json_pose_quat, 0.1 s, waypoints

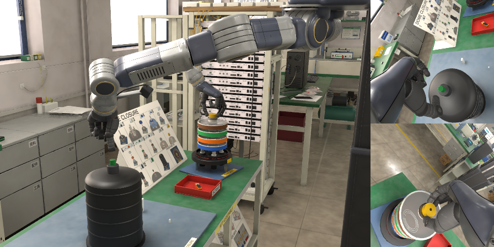R 480 -140 246, -1 0 -100, -93 -36 1, 29, tips 15 25 124, 23 69 125, 6 69 125, -10 40 66, -21 39 59. L 510 509 278, 0 0 -100, -64 77 0, 30, tips 16 -16 107, 16 -78 107, 7 -44 74, -10 -40 66, -21 -39 59. Base. Camera -111 1341 611, 42 -87 -25, -90 -44 0
{"right": {"position": [0.480, -0.140, 0.246], "rotation": [0.002, 0.826, -0.564, -0.002], "gripper": 0.029, "thumb": [0.015, 0.025, 0.124], "index": [0.023, 0.069, 0.125], "middle": [0.006, 0.069, 0.125], "ring": [-0.010, 0.040, 0.066], "little": [-0.021, 0.039, 0.059]}, "left": {"position": [0.510, 0.509, 0.278], "rotation": [0.000, -0.339, 0.941, 0.002], "gripper": 0.030, "thumb": [0.016, -0.016, 0.107], "index": [0.016, -0.078, 0.107], "middle": [0.007, -0.044, 0.074], "ring": [-0.010, -0.040, 0.066], "little": [-0.021, -0.039, 0.059]}, "base": [0.000, 0.000, 0.000]}

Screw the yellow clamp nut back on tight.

{"right": {"rotation": [0.002, 0.823, -0.568, 0.000], "gripper": 0.023, "thumb": [0.015, 0.028, 0.124], "index": [0.023, 0.065, 0.125], "middle": [0.006, 0.066, 0.125], "ring": [-0.010, 0.041, 0.066]}, "left": {"position": [0.509, 0.509, 0.278], "gripper": 0.029, "thumb": [0.015, -0.016, 0.107], "index": [0.016, -0.077, 0.108], "middle": [0.007, -0.044, 0.073], "ring": [-0.010, -0.039, 0.065], "little": [-0.022, -0.039, 0.059]}}
